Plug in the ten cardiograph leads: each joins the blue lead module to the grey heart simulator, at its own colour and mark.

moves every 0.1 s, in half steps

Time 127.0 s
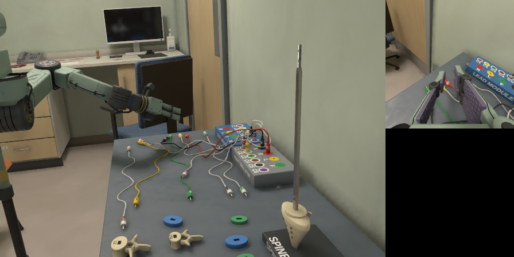C518 R474589579569541560571479433019e357546589

R506492499525524483500
R506492501525524485500
R504494501524526485500
R504494499524528487500
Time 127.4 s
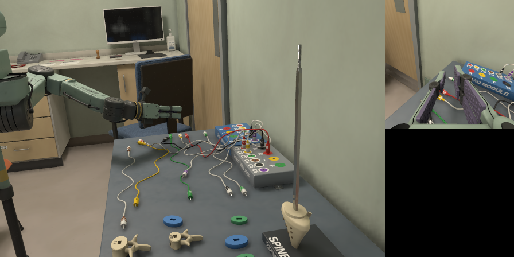C518 R476587579583521552555485418019e348551589

R504494499525528491500e458514492
R502496502525528493500
R500496502524528495500
R500498500524530497500
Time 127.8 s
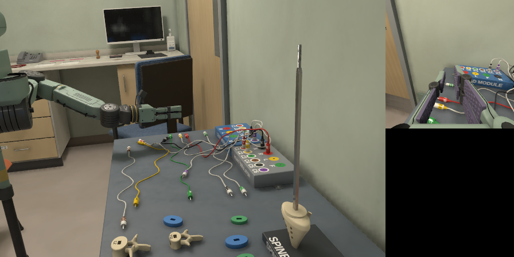C518 R476586579593508536536499407019e339554587

R498498498524528499500
R496500499525528503500
R496500501524530505500
R494500499524530507500
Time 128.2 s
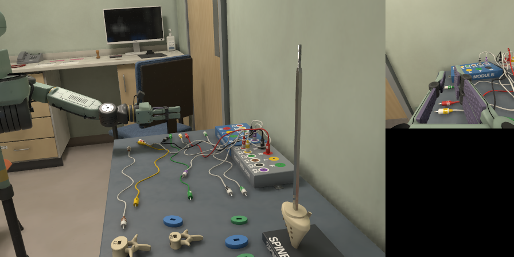C518 R476586578599505516515517403019e330556585

R492502500524528509500
R492502500523526512500
R490504500521526514500
R489504498523526514500
